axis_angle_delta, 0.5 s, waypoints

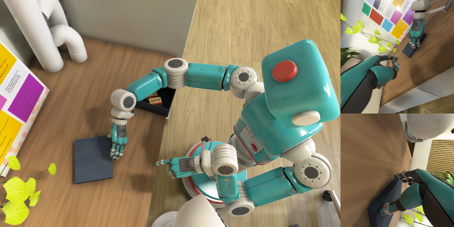R 503 -196 21, 58 1 -81, 2 100 3, 63, tips 7 -8 81, 16 61 84, 3 70 83, -9 69 80, -19 67 68. L 390 -36 106, 28 -13 -95, -86 41 -31, 0, tips 22 -52 62, 19 -73 80, 4 -26 42, -6 -25 39, -15 -25 36. Camera 537 60 725, -33 -35 -88, -87 48 13

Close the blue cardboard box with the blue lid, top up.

right position: -3.8 -1.1 -0.3; rotation: -0.04 0.43 0.90 16.8; gripper: 6.2; thumb: 1.6 0.4 0.0; index: -0.3 0.8 -0.3; middle: 0.0 0.0 0.0; ring: 0.0 0.0 0.0; little: 0.0 0.0 0.0
left position: 0.0 0.0 0.0; thumb: 0.0 -0.1 0.0; middle: 0.0 -0.1 0.0; ring: 0.0 0.0 0.1; little: 0.0 0.0 0.0
